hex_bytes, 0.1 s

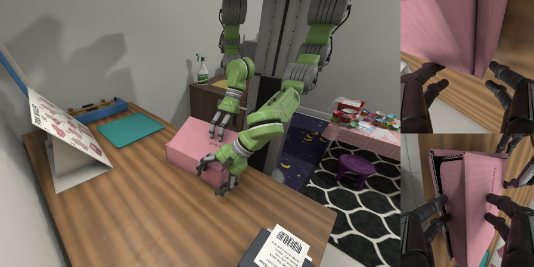R 78 383 578, -27 89 -37, -52 -46 -72, 60, tips 19 -38 147, 18 38 146, -18 38 146, -18 -38 147. L 34 444 417, -51 86 9, 68 46 -57, 66, tips 19 41 146, 18 -41 147, -18 -41 146, -18 41 146. Base. Camera 1287, 0 54 84, 100 1 0

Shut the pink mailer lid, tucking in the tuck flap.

8027F280D80080080086A80080080080080080080080080080080080080080080080080080078B800800800800800800800800800800800800800800800
